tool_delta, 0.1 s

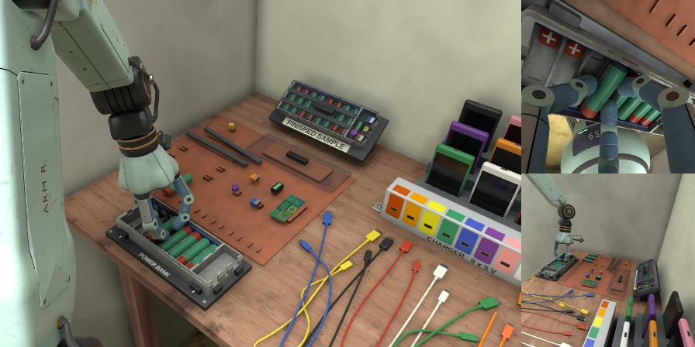R -139 573 574, 19 97 -14, 77 -24 -59, 20, tips 0 -21 147, 15 10 146, -13 9 146. Camera 608, 2 62 78, 100 -4 0

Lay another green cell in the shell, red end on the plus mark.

R500500500500500500507t500496500i504502500m496502500
